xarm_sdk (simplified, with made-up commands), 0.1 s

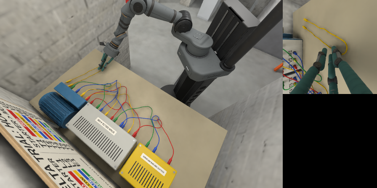R 716 -154 28, 66 29 -70, 4 -93 -36, 18. Base. Camera 586 518 831, -13 -43 -90, -97 25 3
arm.set_servo_cartesian([715.8, -153.8, 28.0, -152.8, -38.5, -15.6])
arm.set_gripper_position(119)
base.move(0.0, 0.0, 0.0)

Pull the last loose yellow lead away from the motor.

arm.set_servo_cartesian([717.4, -152.4, 18.7, -152.7, -38.9, -16.1])
arm.set_gripper_position(107)
base.move(0.2, 0.1, 0.0)
